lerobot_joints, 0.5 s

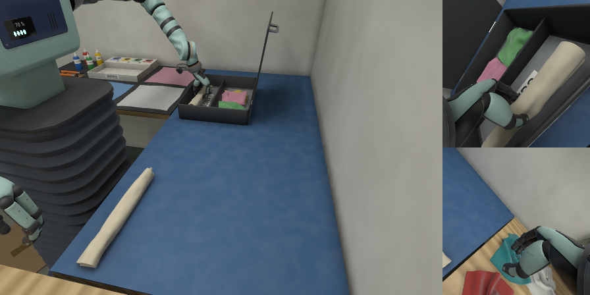R joints -26 94 10 130 72 -51 56, 349 -388 243, 0 0 -100, 100 9 0, 29, tips 12 19 105, 18 60 105, 3 60 105. L joints 7 88 -52 100 57 -34 51, 290 514 36, -28 10 -95, -96 -7 28, 23, tips 12 -22 104, 18 -57 105, 3 -57 105. Torso joints 357. Base. Camera 662 -528 527, -21 79 -58, 97 25 0
{"right_j1.pos": -25.5, "right_j2.pos": 94.3, "right_j3.pos": 10.1, "right_j4.pos": 129.7, "right_j5.pos": 72.2, "right_j6.pos": -50.6, "right_j7.pos": 56.2, "right_grip.pos": 36, "right_thumb_x.pos": 12.4, "right_thumb_y.pos": 18.6, "right_thumb_z.pos": 104.6, "right_index_x.pos": 17.9, "right_index_y.pos": 60.2, "right_index_z.pos": 105.4, "right_middle_x.pos": 3.4, "right_middle_y.pos": 60.5, "right_middle_z.pos": 105.0, "left_j1.pos": 6.9, "left_j2.pos": 87.5, "left_j3.pos": -52.3, "left_j4.pos": 99.8, "left_j5.pos": 57.4, "left_j6.pos": -34.2, "left_j7.pos": 51.1, "left_grip.pos": 28, "left_thumb_x.pos": 12.4, "left_thumb_y.pos": -21.8, "left_thumb_z.pos": 104.4, "left_index_x.pos": 18.4, "left_index_y.pos": -56.7, "left_index_z.pos": 105.4, "left_middle_x.pos": 3.1, "left_middle_y.pos": -57.3, "left_middle_z.pos": 104.8, "t1.pos": 357.2, "forward.pos": 0.0, "left.pos": 0.0, "turn_left.pos": 0.0}

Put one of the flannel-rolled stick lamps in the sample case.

{"right_j1.pos": -25.6, "right_j2.pos": 94.3, "right_j3.pos": 10.1, "right_j4.pos": 129.7, "right_j5.pos": 72.2, "right_j6.pos": -50.6, "right_j7.pos": 56.2, "right_grip.pos": 36, "right_thumb_x.pos": 12.5, "right_thumb_y.pos": 18.4, "right_thumb_z.pos": 104.6, "right_index_x.pos": 17.9, "right_index_y.pos": 60.2, "right_index_z.pos": 105.4, "right_middle_x.pos": 3.4, "right_middle_y.pos": 60.5, "right_middle_z.pos": 105.0, "left_j1.pos": 9.9, "left_j2.pos": 86.6, "left_j3.pos": -55.3, "left_j4.pos": 97.8, "left_j5.pos": 64.5, "left_j6.pos": -36.2, "left_j7.pos": 44.6, "left_grip.pos": 9, "left_thumb_x.pos": 13.9, "left_thumb_y.pos": -38.7, "left_thumb_z.pos": 99.4, "left_index_x.pos": 17.5, "left_index_y.pos": -45.9, "left_index_z.pos": 102.4, "left_middle_x.pos": 3.4, "left_middle_y.pos": -52.6, "left_middle_z.pos": 103.3, "t1.pos": 357.2, "forward.pos": -0.1, "left.pos": 0.0, "turn_left.pos": 0.0}
